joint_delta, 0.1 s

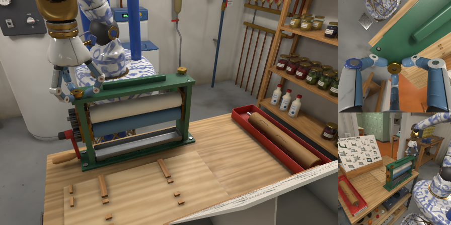R joints 61 18 50 107 -16 62 -24, 444 -137 243, 0 -1 -100, 95 32 -1, 35, tips 0 -26 132, 22 13 133, -22 13 133. Torso joints 584. Base. Camera 987 -125 519, -77 34 -54, 39 92 2

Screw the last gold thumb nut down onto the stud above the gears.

R542521561496467514264499t500500500i500500500m500500500 T498
